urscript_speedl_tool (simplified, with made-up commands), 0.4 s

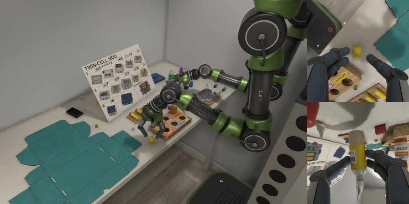R 104 648 1049, -72 43 -54, 59 0 -80, 25, tips 0 -21 145, 12 21 146, -12 21 147. L 12 673 724, 0 100 0, -100 0 6, 34, tips 0 26 146, 12 -25 146, -12 -25 146. Base. Camera 1545, 2 57 82, 100 -3 0

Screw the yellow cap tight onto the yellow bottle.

right: speedl(in_tool([0.000, 0.000, 0.000, 0.00, 0.00, 0.00]), a=5)
right: rq_move(234)
right: set_thumb([0.000, 0.000, 0.000])
right: set_index([0.000, 0.000, 0.000])
right: set_middle([0.000, 0.000, 0.000])
left: speedl(in_tool([0.001, -0.001, 0.052, 0.00, 0.00, 0.00]), a=5)
left: rq_move(186)
left: set_thumb([0.000, 0.000, 0.000])
left: set_index([0.000, 0.000, 0.000])
left: set_middle([0.000, 0.000, 0.000])
set_base([0.000, 0.000, 0.000])
